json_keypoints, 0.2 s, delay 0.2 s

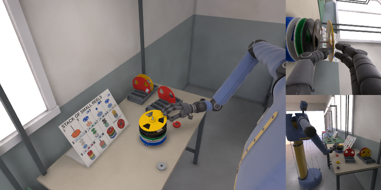R 643 -295 168, 64 77 6, -4 -4 100, 7, tips 0 -15 176, 15 14 177, -15 15 177. Base. Camera 208 611 1040, 45 -68 -58, -85 -52 -4
{"arm": {"points": [566.9, -387.0, 161.0, 643.9, -294.2, 154.6, 642.9, -295.4, 181.4], "thumb": [0.0, -15.0, 175.7], "index": [15.2, 14.1, 177.5], "middle": [-15.2, 14.5, 177.3]}, "base": [0.0, 0.0, 0.000]}

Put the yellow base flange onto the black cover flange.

{"arm": {"points": [568.3, -384.5, 171.7, 644.0, -293.2, 145.5, 645.6, -291.5, 183.5], "thumb": [0.0, -21.6, 176.0], "index": [15.2, 19.6, 177.4], "middle": [-15.2, 20.0, 177.2]}, "base": [-0.1, 0.0, 0.000]}
